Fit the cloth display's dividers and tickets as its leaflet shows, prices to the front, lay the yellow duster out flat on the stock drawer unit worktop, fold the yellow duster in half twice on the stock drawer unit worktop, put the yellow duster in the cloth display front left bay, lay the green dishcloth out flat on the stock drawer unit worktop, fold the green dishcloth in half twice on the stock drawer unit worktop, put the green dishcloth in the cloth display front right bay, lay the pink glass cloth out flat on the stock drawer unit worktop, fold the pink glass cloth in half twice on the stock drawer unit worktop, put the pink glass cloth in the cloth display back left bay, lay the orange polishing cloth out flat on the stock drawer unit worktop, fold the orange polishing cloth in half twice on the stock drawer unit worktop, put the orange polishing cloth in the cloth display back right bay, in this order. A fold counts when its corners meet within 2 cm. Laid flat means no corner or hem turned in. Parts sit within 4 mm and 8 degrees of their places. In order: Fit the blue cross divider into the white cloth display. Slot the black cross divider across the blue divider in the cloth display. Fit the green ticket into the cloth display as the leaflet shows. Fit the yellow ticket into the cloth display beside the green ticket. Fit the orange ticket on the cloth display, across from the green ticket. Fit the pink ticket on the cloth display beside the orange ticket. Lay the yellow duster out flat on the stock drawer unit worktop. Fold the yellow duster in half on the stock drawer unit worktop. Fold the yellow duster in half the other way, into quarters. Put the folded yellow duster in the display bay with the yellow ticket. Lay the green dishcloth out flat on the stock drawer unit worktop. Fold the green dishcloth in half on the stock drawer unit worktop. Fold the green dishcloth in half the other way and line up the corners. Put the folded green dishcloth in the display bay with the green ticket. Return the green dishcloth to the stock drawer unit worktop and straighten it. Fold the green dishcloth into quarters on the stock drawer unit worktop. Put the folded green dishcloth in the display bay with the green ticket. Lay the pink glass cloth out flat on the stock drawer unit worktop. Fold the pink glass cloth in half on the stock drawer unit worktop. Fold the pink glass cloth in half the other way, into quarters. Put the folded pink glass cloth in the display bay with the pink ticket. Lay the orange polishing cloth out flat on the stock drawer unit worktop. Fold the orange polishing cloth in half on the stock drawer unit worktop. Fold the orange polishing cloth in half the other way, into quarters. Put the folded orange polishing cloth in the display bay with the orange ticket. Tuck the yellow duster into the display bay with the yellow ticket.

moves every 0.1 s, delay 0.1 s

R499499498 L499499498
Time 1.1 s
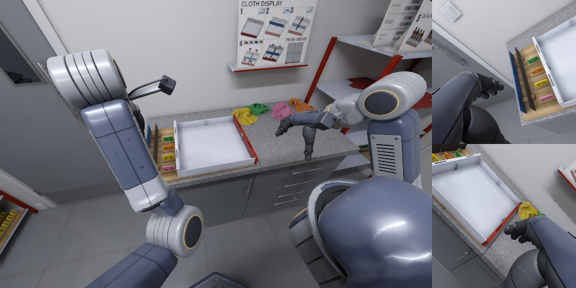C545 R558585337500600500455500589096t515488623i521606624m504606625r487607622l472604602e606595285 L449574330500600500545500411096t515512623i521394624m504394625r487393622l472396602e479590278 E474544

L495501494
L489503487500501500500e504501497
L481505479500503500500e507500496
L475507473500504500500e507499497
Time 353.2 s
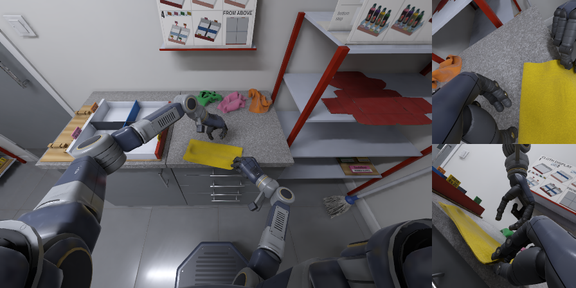C552 R521657341454567558458426553000t513538625i524548625m506551626r490540563l479540557e523627235 L500643371500600500405500469030t515475625i523431626m506430626r490460566l479461560e424588308 E500552

Rr500500497l500500498
Rr500501497l500500498
Rl500500498
Rr500501498l500501498 L503500498500501500500
Rr500501498l500501498 L509501496500504500500
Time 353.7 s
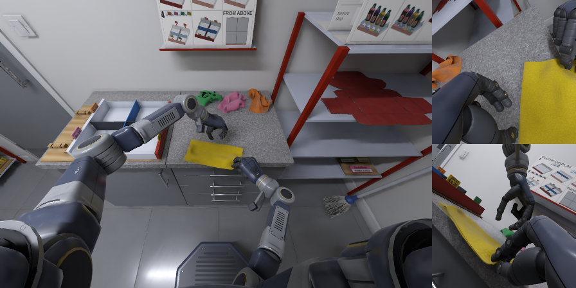C552 R521657341454567558458426553000t513539625i524547625m506551626r490541558l479540553e523627235 L501643371500600500405500469030t515475625i523431626m506430626r490460566l479461560e425588308 E500552

L516503494500507500500
Rr500501499l500501499 L522503493500510500500
Rr500501499 L526504493500512501500
L528503492500513500500
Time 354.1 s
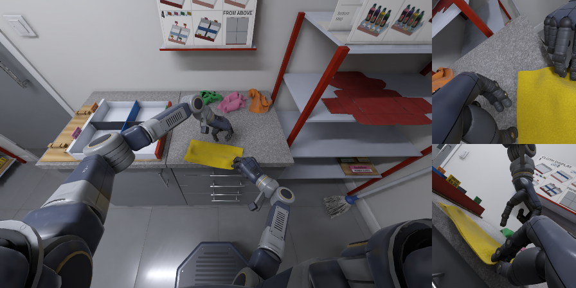C552 R521657341454567558458426553000t513539625i524547625m506551626r490542557l478541551e523627235 L510645369500600500401500483030t515475625i523431626m506430626r490460566l479461560e433588310 E500552

Rr499501499 L527503492500513500500
L526504492500512500500
L526507492501512500500
L523512492501511500500
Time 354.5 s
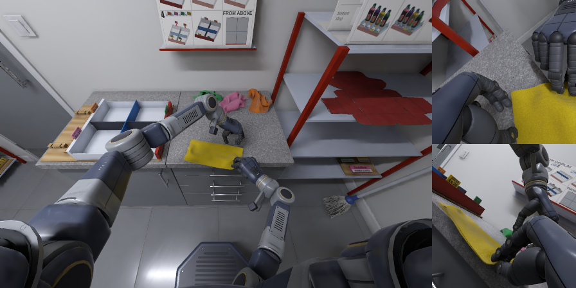C552 R521657341454567558458426553000t513539625i524547625m506551626r490543556l478541551e522627235 L521647366500600500400500502030t515475625i523431626m506430626r490460566l479461560e446587312 E500552

Rr500501500 L518514492500509500500
L513511493500506500500
L508507495500504500500
hold
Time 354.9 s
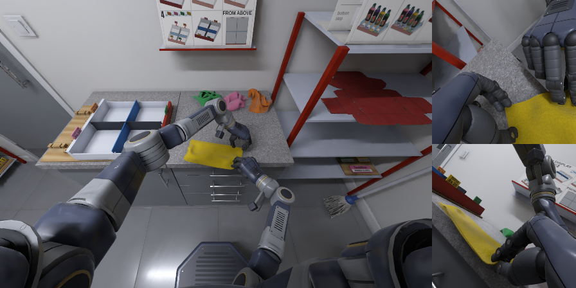C552 R521657341454567558459426553000t513539625i524547625m506551626r490543556l478541551e522627235 L527652364499600500401499513030t515475625i523431626m506430626r490460566l479461560e455588311 E500552

hold
L499499499
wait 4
L499499499
hold
hold
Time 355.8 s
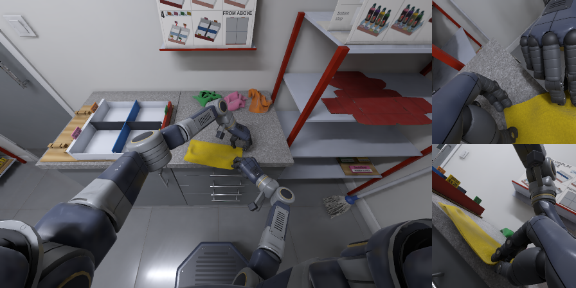C552 R521657341454567558458426553000t513539625i524547625m506551626r490543556l478541551e522627235 L527652364500600500401500513030t515475625i523431626m506430626r490460566l479461560e456588311 E500552

hold
L501504497500501500500
L502508495500502500500
L502506495
hold
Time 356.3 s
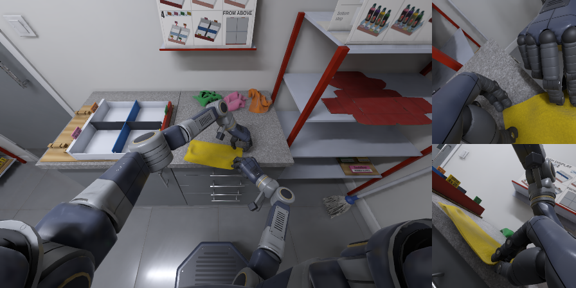C552 R521657341454567558458426553000t513539625i524547625m506551626r490543556l478541551e522627235 L528655363500600500401500515030t515475625i523431626m506430626r490460566l479461560e457589311 E500552

hold
hold
L499500499
L499502499
L500503499
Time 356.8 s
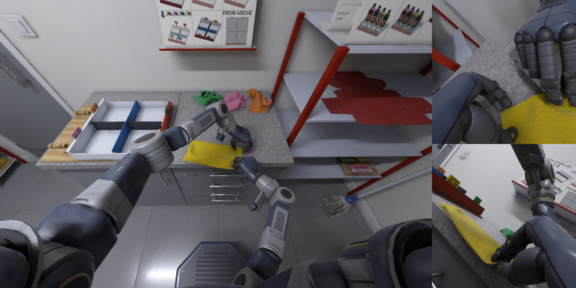C552 R521657341454567558458426553000t513539625i524547625m506551626r490543556l478541551e522627235 L528655363500600500401500515030t515475625i523431626m506430626r490460566l479461560e457589311 E500552

L500503498
L500504498t501494499i500502499m500503499
Lt501486497i500506499m500506498r500500498l500500498
Lt502478494i499510498m500510497r500500497l500500497
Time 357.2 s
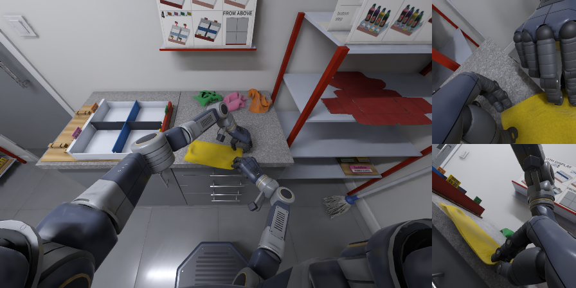C552 R521657342454567558458426553000t513539625i524547625m506551626r490543556l478541551e523627235 L528656363499600500401499515023t515471624i523434625m506433625r490460566l479461560e458589311 E500552

L499503499t503477492i499510497m499510496r500500497
Lt503475489i498514495m499513495r500500497l501500497
Lt502483492r500500497
L498502499t502486494i499510497m500507498r500500497l501499498
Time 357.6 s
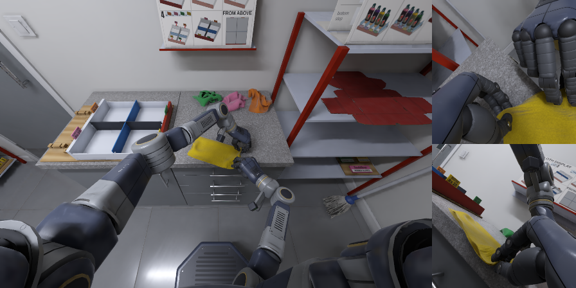C552 R521657342454567558459426553000t513539625i524547625m506551626r490543556l478541551e522627235 L528656363500600500401500515000t516456619i523440623m506442622r490460562l479461556e458589311 E500552

L499503499t501489496i499509498m500505499r500500497l500500498
Lt500494499i500506499m500503500l500500498
Lt500498500i500504500m500502500r500499497l500500498
L498504499t500494499i500506499m500504499l500499498
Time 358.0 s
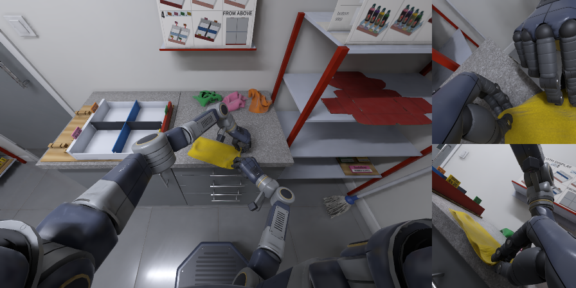C552 R521657342454567558458426553000t513539625i524547625m506551626r490543556l478541551e523627235 L529656363500600500401500515000t516457621i523441624m506442623r490460559l479460553e459589311 E500552

Lt500495499
Lt501486494i498510497m500508497r499499499l500499499
L498504498t503476488i497515494m499513494l500499499
Lt503474486i497516493m499514493r500499499
L498503499i498517493r500498499
Lt503474486
L498504499
